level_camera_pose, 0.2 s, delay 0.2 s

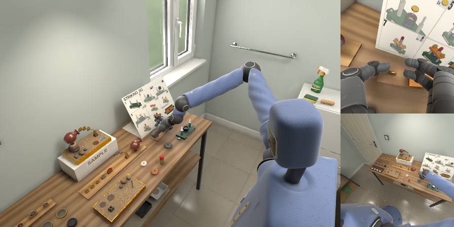R -100 938 1138, -52 72 46, 43 -25 87, 31, tips 0 -28 159, 15 26 160, -15 26 160. Base. Camera 995, 0 58 82, 100 0 0
R475734534448572546543475587031t500500500i500500500m500500500 B500500500

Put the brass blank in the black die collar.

R475736535446571546538471588031t500501500
